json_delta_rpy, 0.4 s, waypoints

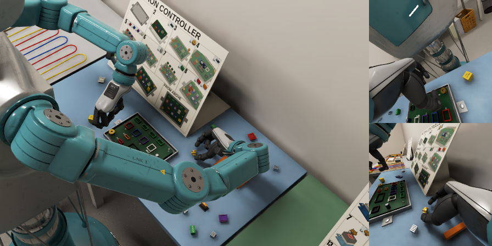R 463 -229 826, -50 48 -72, 68 73 2, 17, tips 15 25 124, 15 70 125, 7 43 74. L 309 -9 880, -3 0 -100, 96 27 -3, 25, tips 17 -19 107, 16 -75 108, 6 -44 74. Base. Camera -85 -778 1917, 42 47 -78, 76 -65 1

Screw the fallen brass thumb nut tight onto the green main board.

{"right": {"position": {"x": -1.9, "y": 2.2, "z": -12.7}, "rotation": {"roll": -0.4, "pitch": -0.4, "yaw": 0.2}, "grip": 0.08, "thumb": {"thumb_x": 0.1, "thumb_y": 6.3, "thumb_z": 0.0}, "index": {"index_x": 0.1, "index_y": -6.0, "index_z": 0.0}, "middle": {"middle_x": -0.8, "middle_y": 0.1, "middle_z": -0.3}}, "left": {"position": {"x": 0.1, "y": 0.1, "z": 0.0}, "thumb": {"thumb_x": 0.3, "thumb_y": -0.5, "thumb_z": -0.1}, "index": {"index_x": 0.0, "index_y": -0.1, "index_z": -0.1}, "middle": {"middle_x": 0.0, "middle_y": 0.0, "middle_z": 0.1}}}
